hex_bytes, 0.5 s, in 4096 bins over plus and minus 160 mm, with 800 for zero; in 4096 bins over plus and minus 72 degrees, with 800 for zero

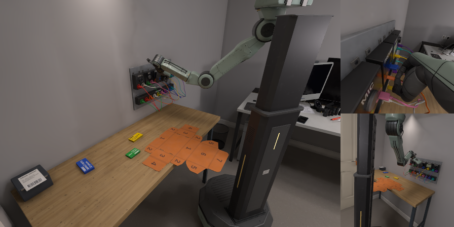R -88 391 1342, -34 89 31, 67 0 74, 0, tips 23 48 128, 25 62 131, 8 55 75, -14 52 67. Base. Camera 689, 0 45 89, 100 0 0

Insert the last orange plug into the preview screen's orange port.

8637F9824800800800FFF80D8357CC80D7D47CC800800800800800800800800800
